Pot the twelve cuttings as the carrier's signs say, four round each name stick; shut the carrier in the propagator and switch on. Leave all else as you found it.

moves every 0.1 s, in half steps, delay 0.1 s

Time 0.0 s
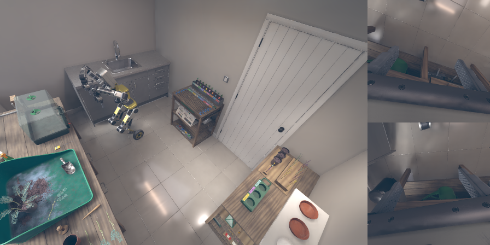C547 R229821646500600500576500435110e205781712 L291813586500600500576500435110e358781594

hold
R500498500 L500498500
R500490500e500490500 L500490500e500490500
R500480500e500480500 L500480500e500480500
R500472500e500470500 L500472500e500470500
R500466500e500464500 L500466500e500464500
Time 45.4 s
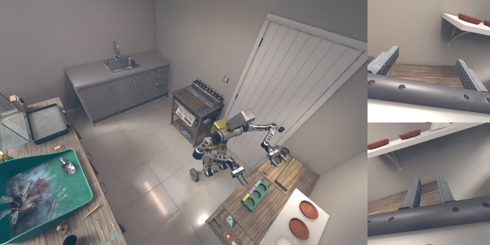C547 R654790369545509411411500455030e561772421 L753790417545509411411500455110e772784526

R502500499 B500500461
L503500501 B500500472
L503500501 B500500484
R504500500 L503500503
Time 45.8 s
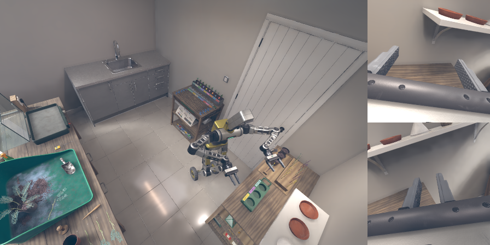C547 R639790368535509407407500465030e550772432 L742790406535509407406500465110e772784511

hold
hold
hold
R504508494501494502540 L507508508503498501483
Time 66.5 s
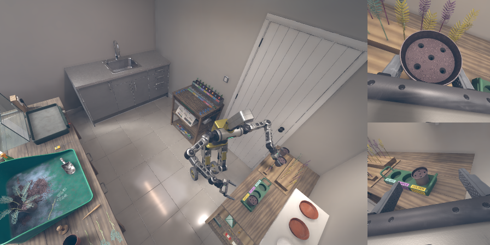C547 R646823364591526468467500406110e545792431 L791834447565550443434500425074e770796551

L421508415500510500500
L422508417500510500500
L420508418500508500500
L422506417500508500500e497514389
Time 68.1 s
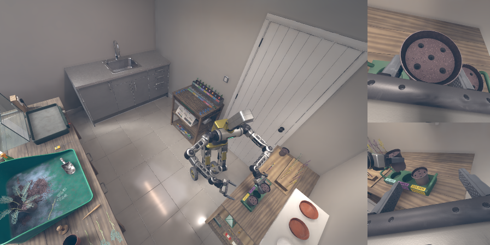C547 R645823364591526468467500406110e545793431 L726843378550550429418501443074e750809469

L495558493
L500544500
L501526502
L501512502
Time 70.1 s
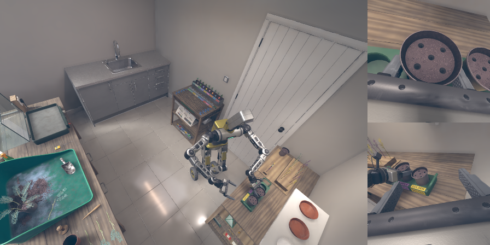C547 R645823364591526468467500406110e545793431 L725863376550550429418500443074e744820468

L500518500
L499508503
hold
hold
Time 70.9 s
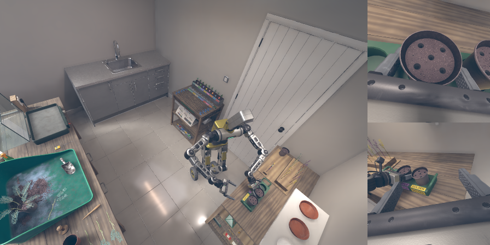C547 R645823364591526468467500406110e545793431 L724867376549550429418500443090e743822468

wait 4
L495494509
L487486520
L474472538
L467464552
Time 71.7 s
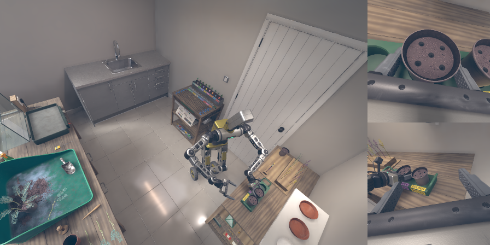C547 R645823364591526468467500406110e545793431 L723866378549550429418500443090e744821469

L473460562
L492462568500498500500
L526468571
L558474572497496499500
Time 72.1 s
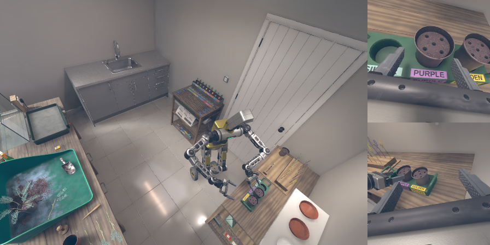C547 R645823364591526468467500406110e545793431 L718858391549550429418500443090e749819472

L578478572497494497500e564474569
L582478573
L582478573499496496500
L582480573497496497500
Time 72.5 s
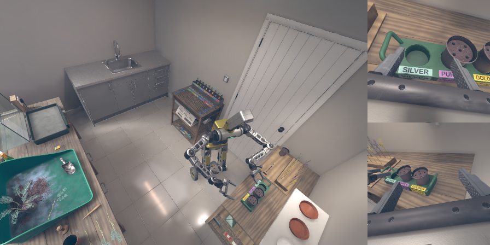C547 R645823364591526468467500406110e545793431 L733852407552548429419500441090e762814487

L582480573497496499500
L584480572497494499500
L584478570497494497500
L582480571
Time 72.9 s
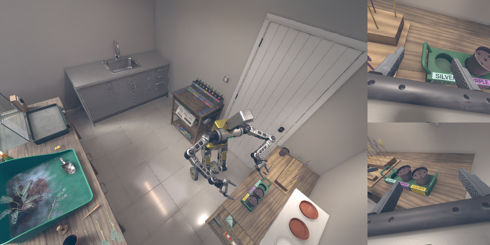C547 R645823364591526468467500406110e545793431 L751848422555545430421500438090e772809509

L581482574499496498500
L579484576499496498500
L578488579
L577492581500498500500
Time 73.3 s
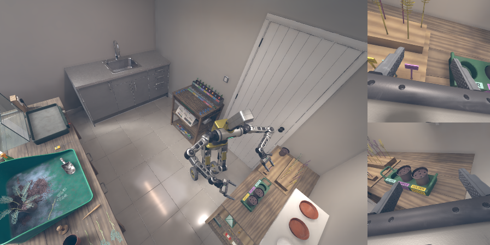C547 R645823364591526468467500406110e545793431 L768844438557544431423500436090e774802535

L575498582
L574502583e452468601
L572506585501500502500e444474593
L571506586
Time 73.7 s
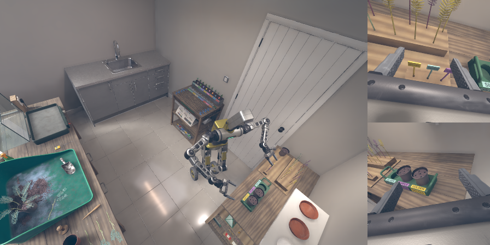C547 R645823364591526468467500406110e545793431 L784843455558544431423500436090e765794559

L569508587503502501500
L566508586
L568508585503500503500
L568508585503500503500
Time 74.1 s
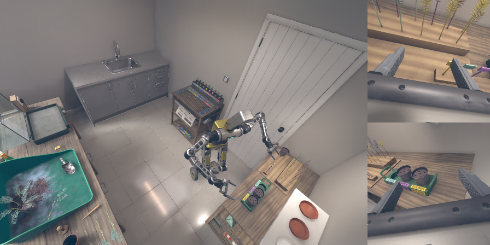C547 R645823364591526468467500406110e545793431 L799845474557545431423500436090e754788575

L568508585
L568508585501502502500
L568510585503502503500
L568508585
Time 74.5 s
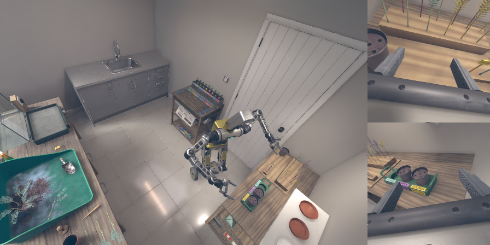C547 R645823364591526468467500406110e545793431 L814847492556547432422500437090e746786581

L568508585503500501500
L566508581503500501500e504508499
L560510565
L550512540501500502500
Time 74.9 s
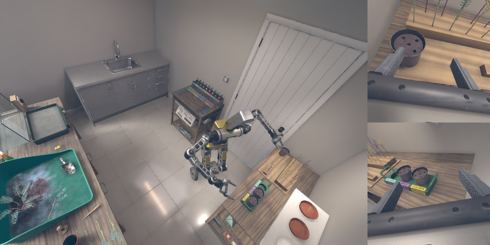C547 R645823364591526468467500406110e545793431 L829848510554549432422500437090e745788582

L536514514
L525514497
L512508491
hold
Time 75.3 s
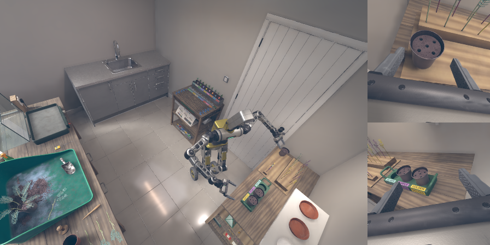C547 R645823364591526468467500406110e545793431 L837851515554550432422500438090e749791579

hold
L500500500
L502502499500500500503
L505508496
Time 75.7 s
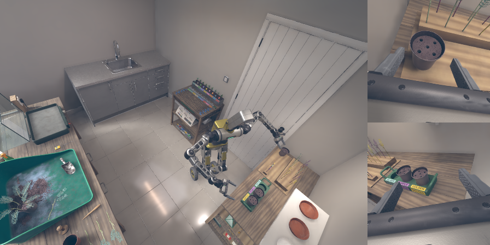C547 R645823364591526468467500406110e545793431 L838851515554550432422500437090e750791579

L509518490
L516532485
L521542481
L528542472
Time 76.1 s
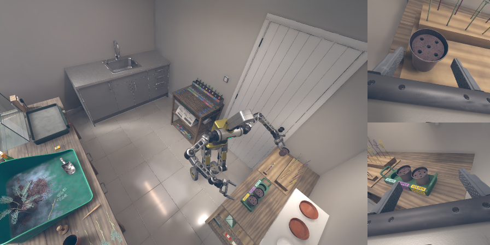C547 R645823364591526468467500406110e545793431 L840857512554550432422499438093e752794577

L529536465
L527530466
L523524472502500499500
L517516478
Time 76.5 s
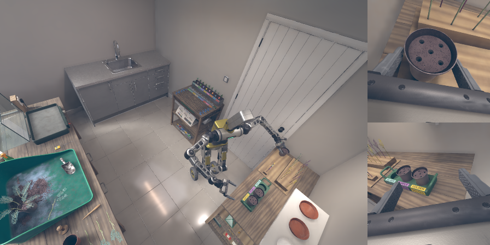C547 R645823364591526468467500406110e545793431 L846864505554550432422500438093e758801570

L513510484
L508506493
hold
hold
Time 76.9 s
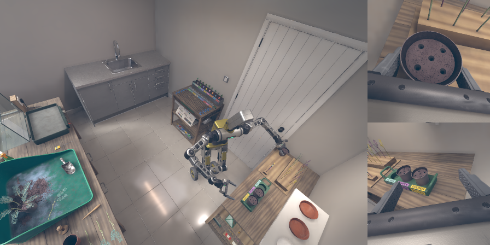C547 R646823364591526468467500406110e545793431 L848866502554550432422500438093e761803566

L497500499
hold
L500500500
L500500500500500500496
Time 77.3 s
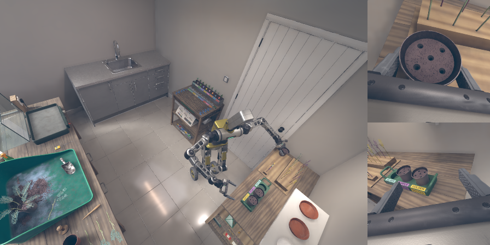C547 R645823364591526468467500406110e545793431 L848866502554550432422500438093e761803566

L500500500
L500500500500500500496
hold
L500500500500500500496
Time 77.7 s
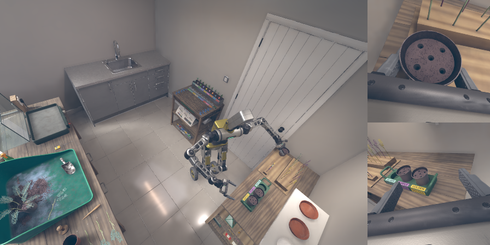C547 R645823364591526468467500406110e545793431 L848866502554550432422500438086e761803566

hold
L500500500500500500496
hold
L500500500500500500496
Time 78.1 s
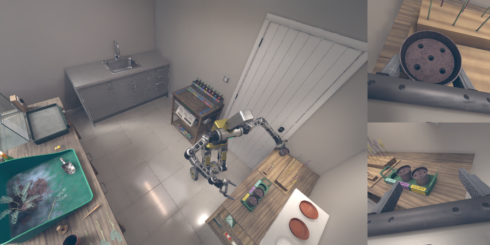C547 R645823364591526468467500406110e545793431 L848866502554550432422500438078e761803566

hold
L500500500500500500496
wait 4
Le503492497
hold
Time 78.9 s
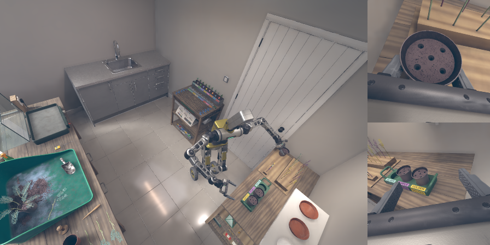C547 R645823364591526468467500406110e545793431 L848866502554550432422500438075e761803566

Le509482490
hold
Le509482490
hold
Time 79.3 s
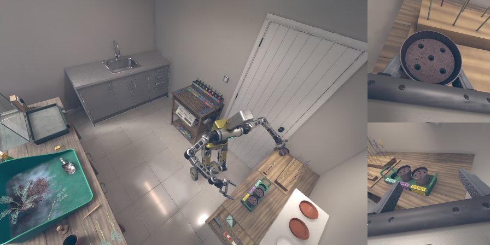C547 R645823364591526468467500406110e545792431 L848866502554550432422500438075e763800564

Re501500502 Le508484488
L500492500
L500480500
L500460500
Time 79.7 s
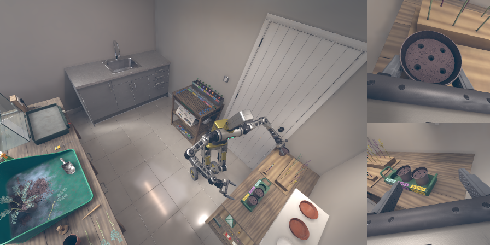C547 R646823364591526468467500406110e545793431 L848865502554550432422500438075e764797562

L501442502
L501422502
L500408500
L493404492
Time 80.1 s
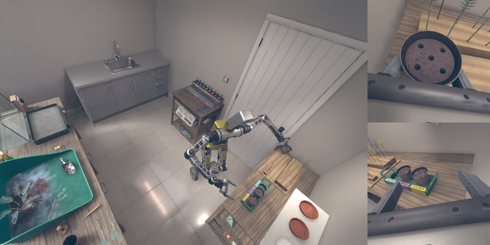C547 R646823364591526468467500406110e545792431 L848852503554551433422500438075e762790565

L484408481
L467426461497502499500
L449454443
L433478428
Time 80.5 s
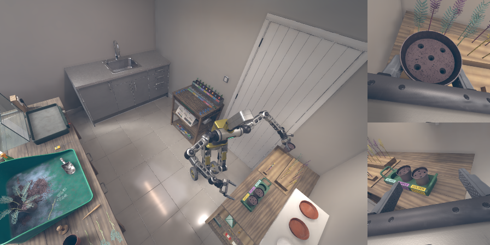C547 R646823364591526468467500406110e545792431 L843835497554550432421500438075e758777566

L426492422500502500500
L425500420
L425502420500502500500
L423502419
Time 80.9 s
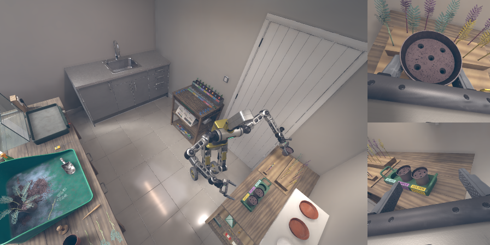C547 R646823364591526468467500406110e545792431 L827833480553550432421500439075e756771566

L423500419498502501500e515500479
L423500419498504501500e520508475
L425502420e525514471
L425502420500502500500e530522462
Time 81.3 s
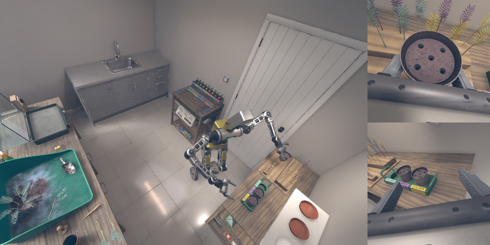C547 R646823364591526468467500406110e545792431 L811834463552550431420500440075e759771561

L425500418500502500500e534536461
L423500419e538558459
L423502419500502500500
L425500420
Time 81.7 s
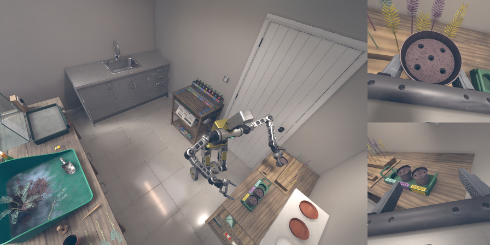C547 R646823364591526468467500406110e545792431 L794834446551550430420500441075e766779552

L425500420500502500500
L425500420
L425500420497502499500e495646399
L425500418e481612387
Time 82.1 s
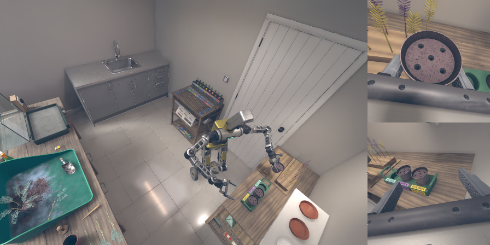C547 R646823364591526468467500406110e545792431 L778835429550551430419500441075e772810539

L422502417500502500500
L420502418
L421500419498502501500
L423504421498504501500
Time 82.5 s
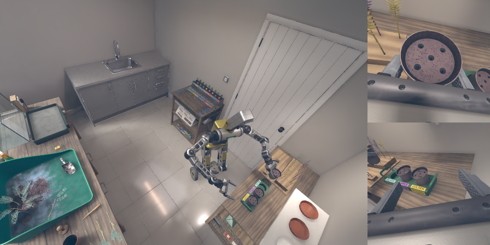C547 R646823364591526468467500406110e545792431 L762835411550550430418500442075e766829514

L428512425
L439528438
L455548456
L474562474
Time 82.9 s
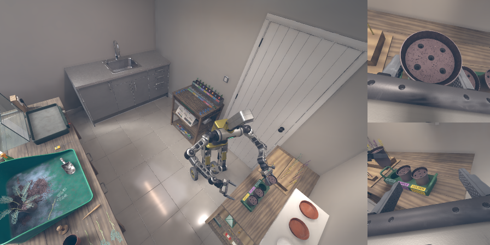C547 R645823364591526468467500406110e545792431 L748839396549550429418500443075e757836495

L489566489
L497556499
L501542502
L501526502
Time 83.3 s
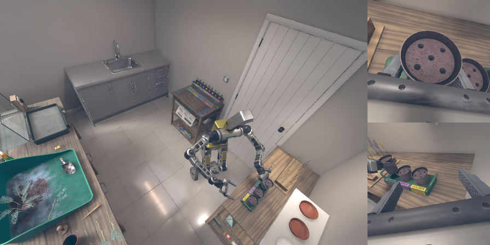C547 R646823364591526468467500406110e545792431 L745852394549550429418500443075e753841494

L500510500
hold
hold
hold
L499510503
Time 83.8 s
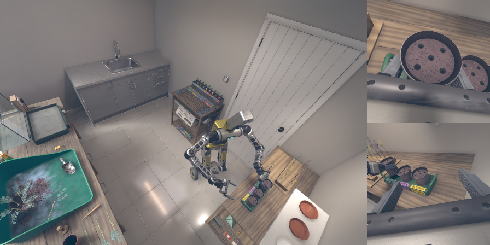C547 R645823364591526468467500406110e545792431 L745855394549550429418500443075e753842495

L500522504
L501534502
L500538500
L498538501
